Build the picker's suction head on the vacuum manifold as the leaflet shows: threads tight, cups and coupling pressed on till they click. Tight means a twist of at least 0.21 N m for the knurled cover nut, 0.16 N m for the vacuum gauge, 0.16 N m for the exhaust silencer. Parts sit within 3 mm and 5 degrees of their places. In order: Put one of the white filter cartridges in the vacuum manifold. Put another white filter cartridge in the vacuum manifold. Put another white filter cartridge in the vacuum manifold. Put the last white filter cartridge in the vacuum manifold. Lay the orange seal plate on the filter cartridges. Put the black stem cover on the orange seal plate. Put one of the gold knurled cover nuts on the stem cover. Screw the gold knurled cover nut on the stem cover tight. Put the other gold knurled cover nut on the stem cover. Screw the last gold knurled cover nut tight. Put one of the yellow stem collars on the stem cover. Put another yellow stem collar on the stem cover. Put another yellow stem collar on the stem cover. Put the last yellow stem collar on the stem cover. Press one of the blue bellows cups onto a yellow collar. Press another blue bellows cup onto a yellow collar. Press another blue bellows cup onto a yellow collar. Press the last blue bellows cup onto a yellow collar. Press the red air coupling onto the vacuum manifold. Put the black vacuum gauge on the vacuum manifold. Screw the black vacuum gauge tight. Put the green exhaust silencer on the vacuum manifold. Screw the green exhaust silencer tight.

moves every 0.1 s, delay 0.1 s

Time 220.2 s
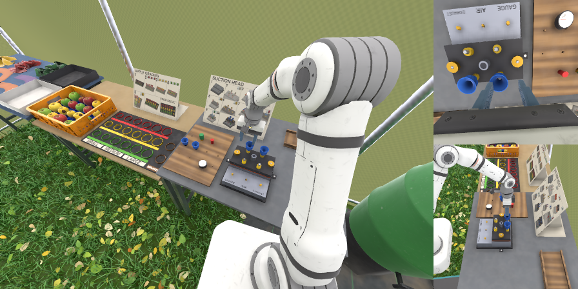C551 R535646373500600501409500541050e542531299

R452504514
R449507515
R449509515
R449511515
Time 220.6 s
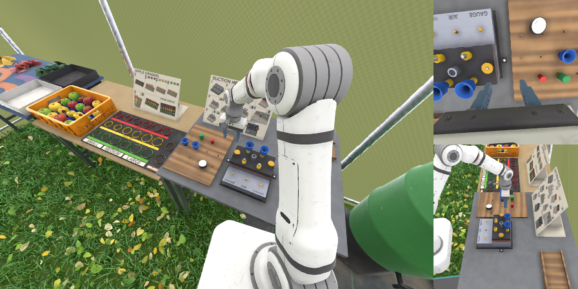C551 R515648379500600500409500541055e533535304

R450513515
R451515515
R451516514
R452518514
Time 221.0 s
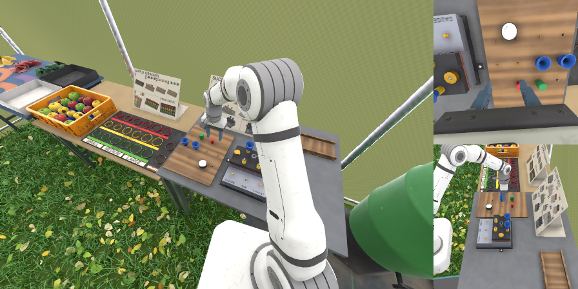C551 R495654385500600500409500541055e523543312

R454519513
R460520512
R467520510
R476519507
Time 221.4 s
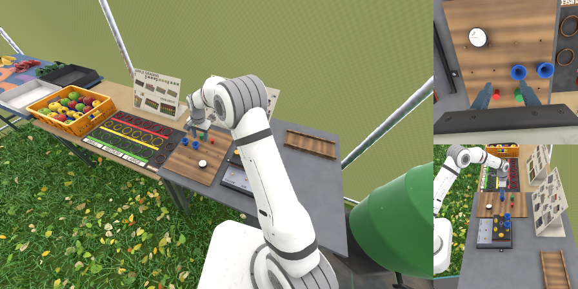C551 R477661391500600500409500541055e512554318

R483518505
R491513503
R496509501
R499504500
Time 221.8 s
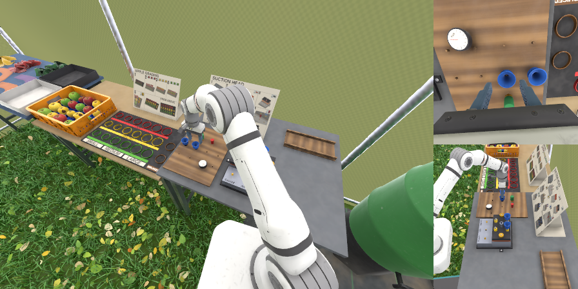C551 R471668393500600500409500541055e507561322

hold
R500500500
hold
R500500500
R499504499
R499509499
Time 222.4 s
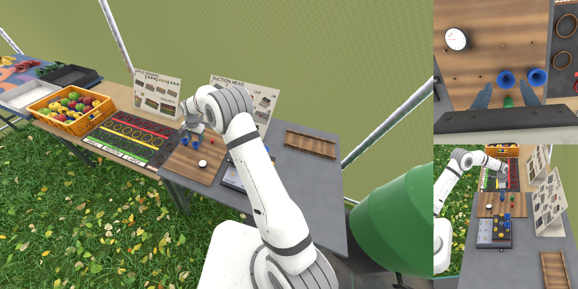C551 R470669393499600501409499541055e507562322

R499515499
R500517500
R500514500
R500510499
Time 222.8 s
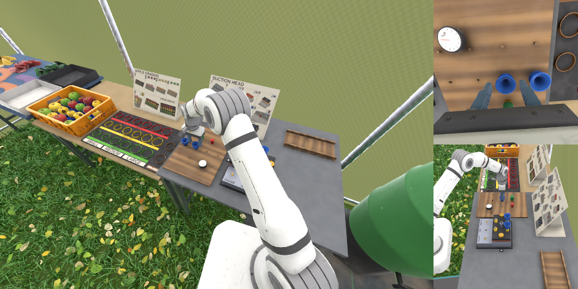C551 R470674392499600500409499541055e506564324

hold
hold
hold
R500500500500500499460
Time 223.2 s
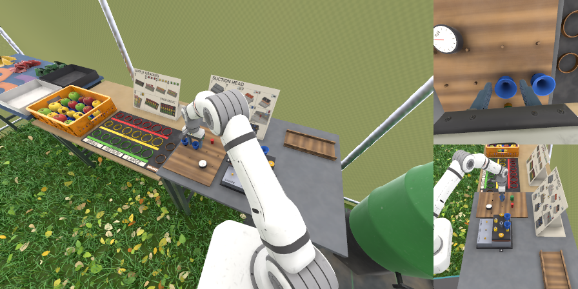C551 R470677392499600500409499541055e505566324

R500500500500500499460
R500500500500500500460
R500499500500500500460
R500499500500500500490
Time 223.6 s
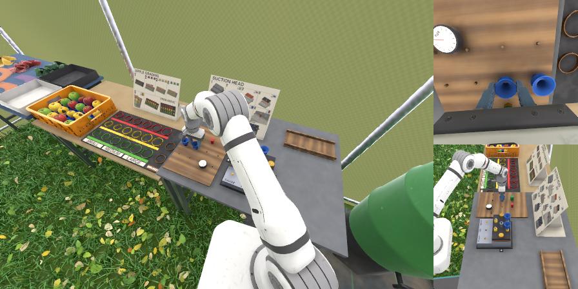C551 R470677392500600500409500541040e505566324

R500500500500500500490
R500500500500500500490
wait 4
R500495500
R501489500
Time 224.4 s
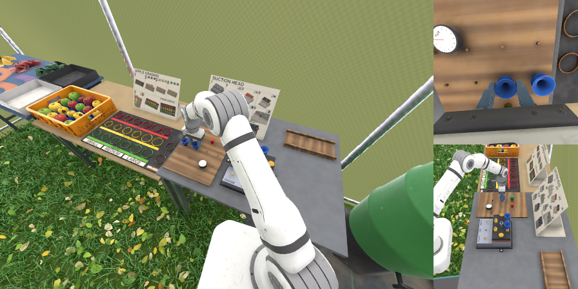C551 R470677392500600500409500541040e505566324

R506480497
R513475492
R525471486
R535471481
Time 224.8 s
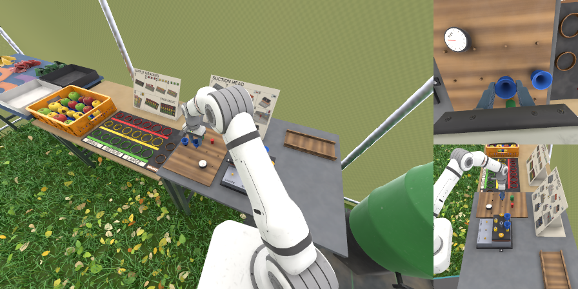C551 R472670391500600501409500541040e507560322

R541474477
R543477475
R545480475
R545481475
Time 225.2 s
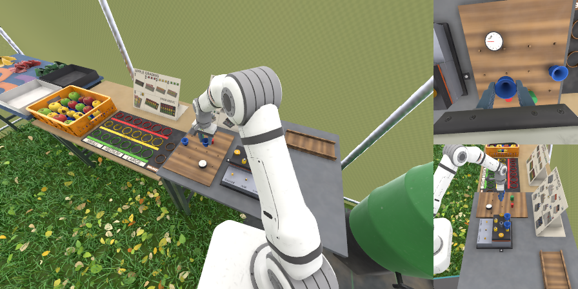C551 R488659382500600501409500541040e517546313

R546483474
R546484474
R547486474
R547487474500500500500
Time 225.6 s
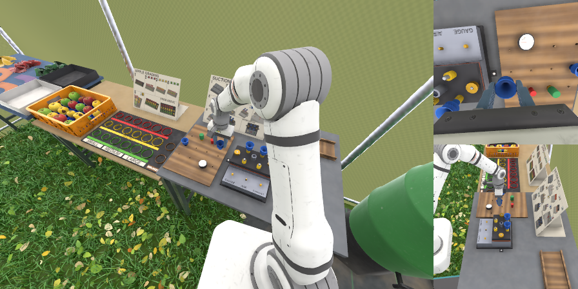C551 R507652371500600501409500541040e528535303

R547488474
R546489474
R546492474
R545494475
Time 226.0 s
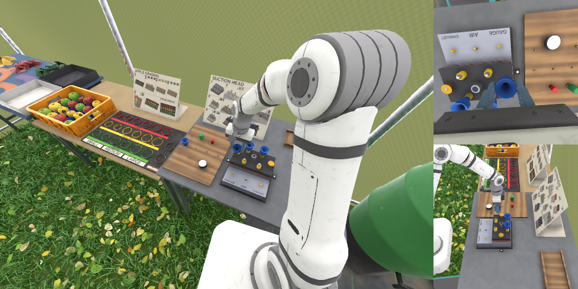C551 R526647361499600501409499541040e538527292

R542496477
R537499480
R529504484
R521507488
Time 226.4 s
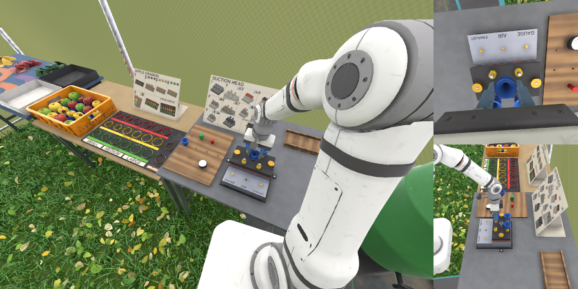C551 R544646351500600501409499541040e545523283

R512507493
R506506497
R502504499
hold
